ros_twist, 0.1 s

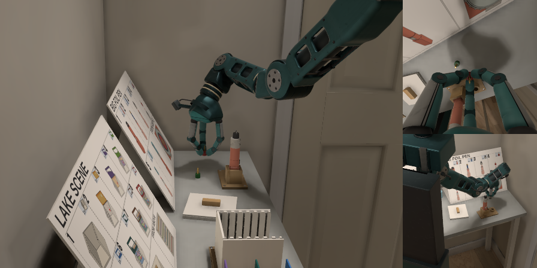R 570 -144 73, 1 1 -100, -27 -96 -1, 8, tips 0 -12 152, 9 5 152, -13 7 152. Base. Camera -128 834 511, 56 -77 -31, -80 -59 3

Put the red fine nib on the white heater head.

twist: {linear: {x: -0.052, y: 0.006, z: 0.016}, angular: {x: -0.03, y: -0.02, z: 0.70}}
gripper: {position: 0.000}
thumb: {thumb_x: 0.000, thumb_y: 0.000, thumb_z: 0.000}
index: {index_x: 0.000, index_y: 0.000, index_z: 0.000}
middle: {middle_x: 0.000, middle_y: 0.000, middle_z: 0.000}
cmd_vel: {linear: {x: 0.000, y: 0.000}, angular: {z: 0.00}}
